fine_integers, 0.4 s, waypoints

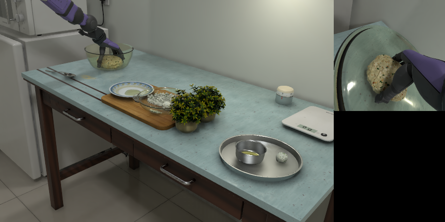R 19 -671 782, 0 -1 -100, 0 -100 1, 93, tips 15 -14 121, 21 106 118, 4 105 123, -13 105 119, -28 101 98. Base. Camera -1273 338 1272, 61 -68 -42, -73 -68 3
1928,-67128,78152,31276,71,32,9310,1470,-1407,12071,2116,10612,11800,418,10498,12254,-1265,10520,11890,-2841,10108,9842,0,0,0

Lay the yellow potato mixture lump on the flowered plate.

1917,-66789,77891,31342,71,24,8142,1479,-11,12155,2116,10412,11899,410,8514,12258,-1275,8591,11947,-2822,9498,10175,-28,0,0
